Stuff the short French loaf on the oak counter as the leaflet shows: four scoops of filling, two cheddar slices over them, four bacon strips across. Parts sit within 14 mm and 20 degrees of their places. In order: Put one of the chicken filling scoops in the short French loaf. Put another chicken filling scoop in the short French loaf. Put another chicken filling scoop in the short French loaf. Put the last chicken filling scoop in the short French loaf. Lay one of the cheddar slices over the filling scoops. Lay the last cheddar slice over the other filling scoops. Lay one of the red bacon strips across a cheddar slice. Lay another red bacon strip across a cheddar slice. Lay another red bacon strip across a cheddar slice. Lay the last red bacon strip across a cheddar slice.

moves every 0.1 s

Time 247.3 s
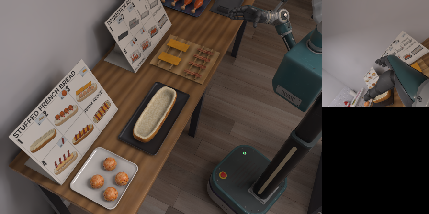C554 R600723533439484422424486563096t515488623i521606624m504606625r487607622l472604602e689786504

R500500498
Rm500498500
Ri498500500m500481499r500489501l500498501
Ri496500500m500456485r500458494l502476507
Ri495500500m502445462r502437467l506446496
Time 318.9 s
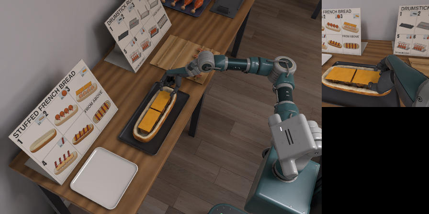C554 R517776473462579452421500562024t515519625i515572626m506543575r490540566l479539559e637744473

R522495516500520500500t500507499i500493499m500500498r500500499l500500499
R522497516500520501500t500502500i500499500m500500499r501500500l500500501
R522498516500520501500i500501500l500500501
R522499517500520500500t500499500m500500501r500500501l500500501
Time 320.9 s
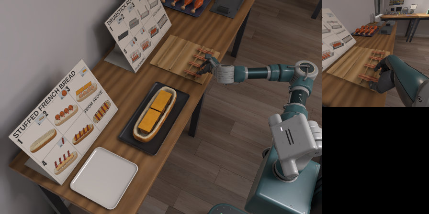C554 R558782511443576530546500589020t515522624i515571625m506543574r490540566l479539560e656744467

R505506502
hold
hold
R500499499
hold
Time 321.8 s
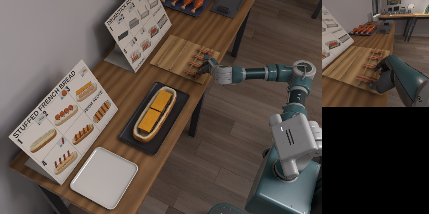C554 R557786513444577531548499588020t515522624i515571625m506543574r490540566l479539560e655744468

R481519507
R484520506
R491517503
R497511501
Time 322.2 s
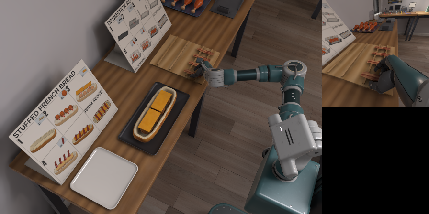C554 R551794516444577531548499588020t515522624i515571625m506543574r490540566l479539560e648746470

R499506500
hold
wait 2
Rt500503500i500498500
Rt500508500i500492500
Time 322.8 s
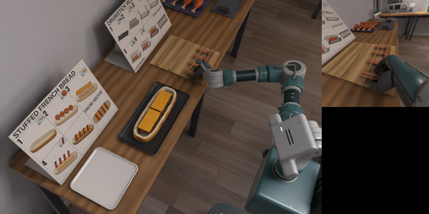C554 R551795516444577531548499588020t515523624i515571625m506543574r490540566l479539560e647747471

Rt500503500i500495500
Rt500505499i500495499m500500499r500500499l500500499
Rt500501500i500498500m500501500
Rt500503500i500496500
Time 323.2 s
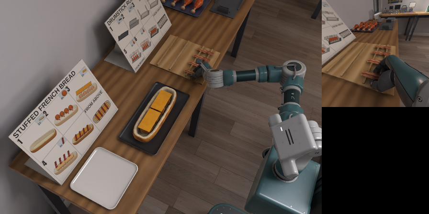C554 R551795516444577531548499588011t515529624i515565625m506543574r490540566l478539559e647747471

Rm500500501
Rt500504500i500496500r500500501
Rt500503499i500497499
Rt500507498i501493498m500500498r500500498l501500499
Rt501511497i502489496m500500497r500500497l501500497
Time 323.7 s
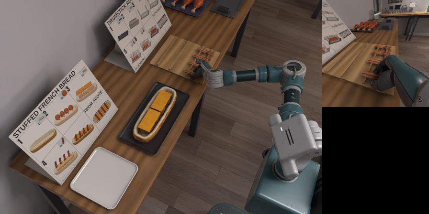C554 R551795516444577531548499588009t515530624i515563625m506543574r490540566l478539559e647747471

Rm500500497
R500498498t501511497i501489497m500500497r500500497l501500497
R500493498i501490497m500500497r500500497
R499485497m500500497l501501498
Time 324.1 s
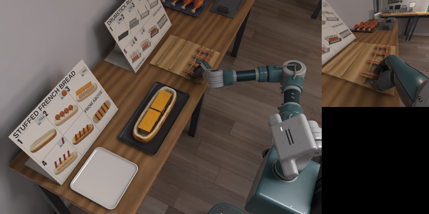C554 R551794516444577531548499588007t515530624i515562625m507544570r490540562l479539556e647747471

R498473494501500501500m500500497r500500497l500500498
R495464489501500502500
R488462478501500503500m500500497r500501497l500500498
R480466467502500503500
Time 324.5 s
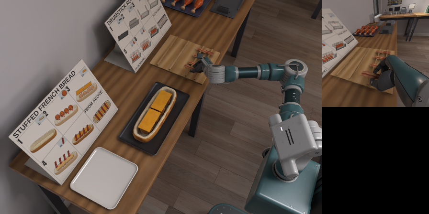C554 R548781512442575532548500588007t515531624i515562625m507544567r490540559l479539553e647745471

R474476458502499503500m500500497r500501498l500501498
R471486454502500504500
R470493452502500504500e464501507
R470497452502500503500m500501498r499501499l500501499
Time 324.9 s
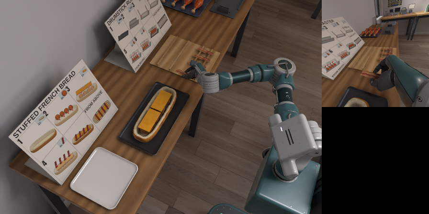C554 R538774496438571534548500588007t515531624i515562625m507544564r490541557l479540552e634746474

R471498452502500503500
R471500452502500504500
R471500451502500504500r500502499l500501500e450502497
R470500451502500504500e447491494
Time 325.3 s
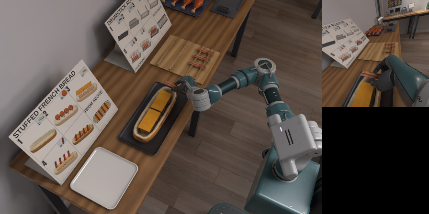C554 R524774475434566536548500588008t515531624i515562625m507545563r490542556l478541551e613748474

R470500451502500503500e445481491
R471500452502500503500
R471500453502500503500
R471502453502500503500
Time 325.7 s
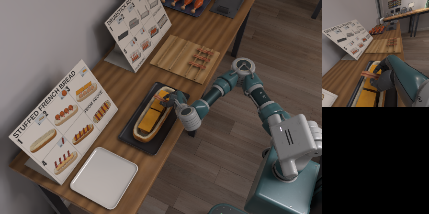C554 R510774455431562538548499588008t515531624i515562625m507545563r490543556l478542551e590744469

R471502453502500504500e446451468
R473502454502500504500e450450464
R478503462e462469468
R484506472500500501500e473486475
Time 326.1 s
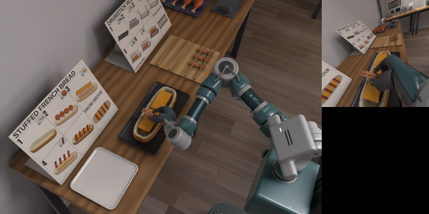C554 R498775437428558539548499588008t515531624i515562625m507545563r490543556l478542551e569728455

R490504484e484490483
R496503491e492493491
R499500496e497495496
hold
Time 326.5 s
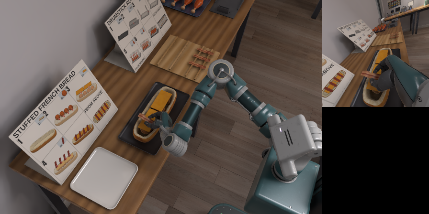C554 R496777433428557540548499588008t515531624i515562625m507545563r490543556l478542551e564725450

hold
R498504499500499500500
R496509499500498500500e498498497
R496513499e496494494
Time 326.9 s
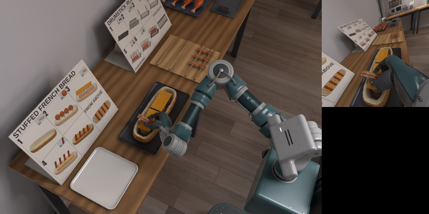C554 R495779433427557538546500589008t515531624i515562625m507545563r490543556l478542551e564724449

R498512499500499500500e495492492
R499509499e497493495
R501505499e497493494
R501502499
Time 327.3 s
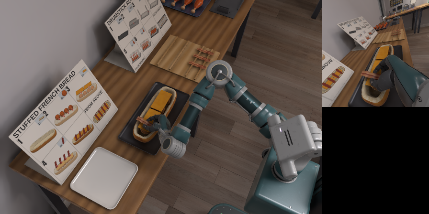C554 R494783433427557538546500589008t515531624i515562625m507545563r490543556l478542551e562721447

hold
R500500499
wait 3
Rt501505499i501495499
Rt500501500i500499500
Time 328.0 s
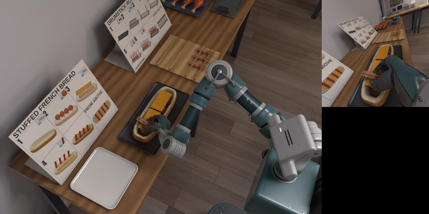C554 R494783433427557538546500589008t515531624i515562625m507545563r490543556l478542551e562721446

Rt500499500i500501500
Rt500498500i500501500
Rt500498500i500502500
Rt500497500i500502500
Rt500496500i500505500m500499504r500498504l500498503
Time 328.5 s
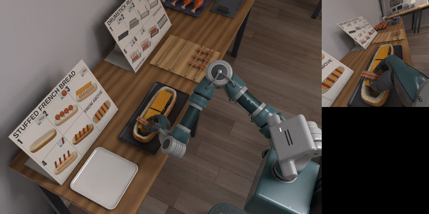C554 R494783433427557538546500589012t515527624i515565625m507545563r490543556l478542551e562721446

Rt500496500m500498507l500499503
Rm500498508r500498507l501498505
Rm499500506r500500504
Ri500501500m499501505r500500504l500500503
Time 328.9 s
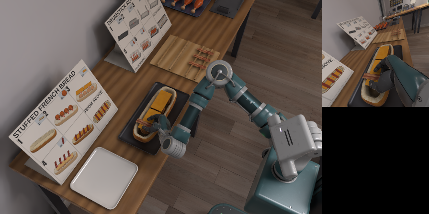C554 R494783433427557538546500589017t515524624i515569626m507543571r490541562l478540556e562721446

Rm500500502r500500502l500500503
Rm500500502r500500502l500500502
Rr500500502
Rl501500501
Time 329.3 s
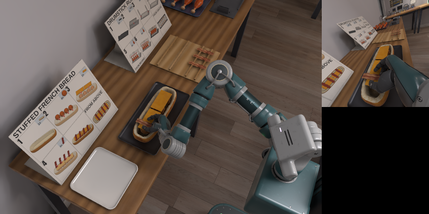C554 R494783433427557538546500589018t515524624i515570626m506543574r490541565l478540558e562721446

Rr500499501
Rr500499501
R501496499t500499500i500501500l500499501
R501489500
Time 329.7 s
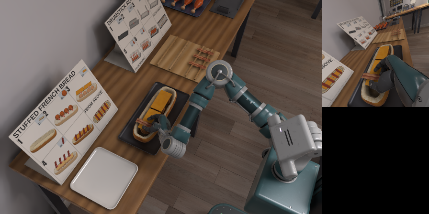C554 R494782433427557538546500589018t515524624i515570626m506543574r490540566l479540559e562721446

R506482506
R513477515500500499500t500499500
R522478527499500498500
R529484536499500497500
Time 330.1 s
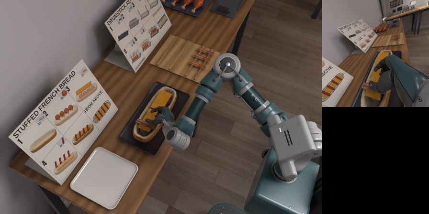C554 R499774439428558537545500589020t515523624i516571626m506543574r490540566l479539560e571715452

R534491542499500497500
R535496544498500497500
R534498544498501496500
R534498543499501496500
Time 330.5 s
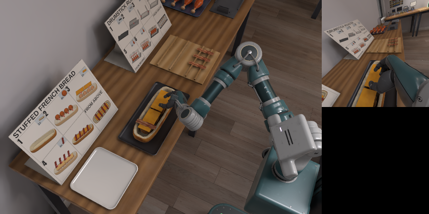C554 R513772458431563536546500589020t515522624i516571626m506543574r490540566l479539560e593714464

R534498543499500497500e559505519
R535499543498500497500e563515518
R534499543498500497500e564527516
R534499543499500497500e563536512
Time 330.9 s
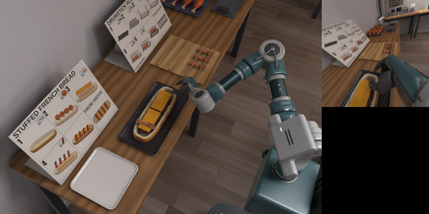C554 R526772474433566534545500589020t515522624i516571626m506543574r490540566l479539560e618720471

R534499544499501497500
R534498544499501497500
R533498543499500497500
R534499544499500497500
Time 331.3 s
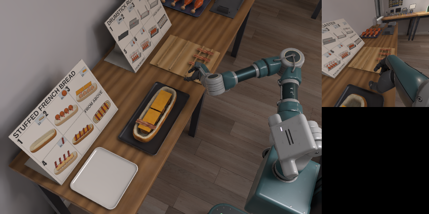C554 R543772495437571533546500589020t515522624i516571626m506543574r490540566l479539560e641732472

R534501544499500497500
R534503544499501497500
R533508543499501497500
R532514541499500497500
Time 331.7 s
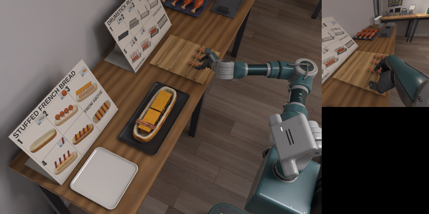C554 R555773511440574531546500589020t515522624i516571626m506543574r490540566l479539560e656742467

R527518535499500498500
R521520525500500498500
R512516515500500499500
R506510506
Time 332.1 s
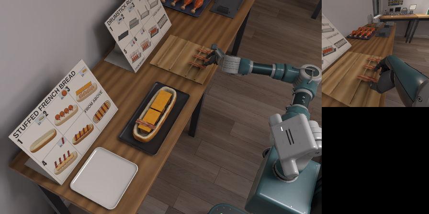C554 R566782525443576530546499589020t515522624i516571626m506543574r490540566l479539560e662747464

R503504501
hold
hold
hold
